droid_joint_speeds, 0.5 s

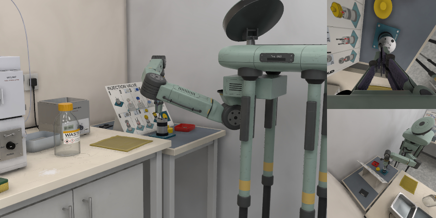R joints -40 109 74 99 69 104 13, 683 -104 145, -1 4 -100, -98 -22 0, 3. Torso joints 608. Base. Camera -437 1522 477, 55 -82 -16, -83 -56 0

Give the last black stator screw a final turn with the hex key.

[-0.11, 0.18, 0.09, 0.11, -0.25, -0.20, -1.95, 1.00, 0.000, 0.000, 0.000, 0.000]
